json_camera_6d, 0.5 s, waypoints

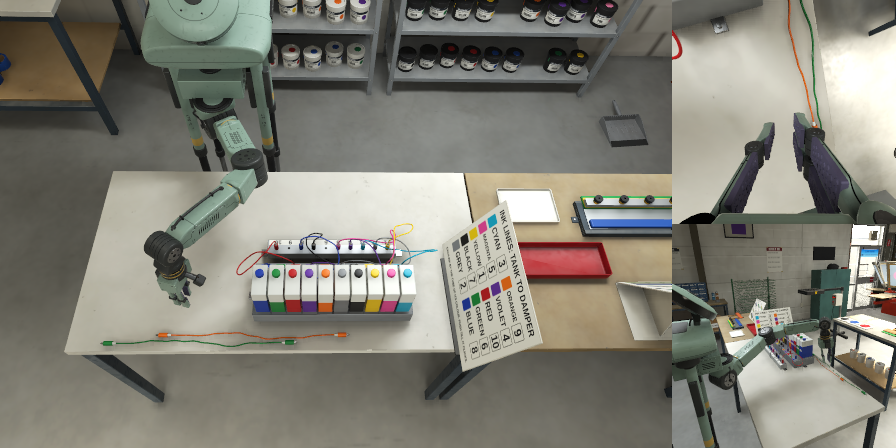R -432 205 1374, -5 59 80, -26 77 -59, 24. Base. Camera 1434, 3 -51 -86
{"arm": {"position": [-0.432, 0.205, 1.374], "rotation": [0.965, 0.236, -0.111, -0.255, 0.770, -0.585], "gripper": 0.024}, "base": [0.000, 0.000, 0.000]}

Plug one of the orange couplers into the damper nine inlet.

{"arm": {"position": [-0.494, 0.280, 1.364], "rotation": [0.999, 0.029, 0.041, 0.002, 0.793, -0.609], "gripper": 0.024}, "base": [0.000, 0.000, 0.000]}
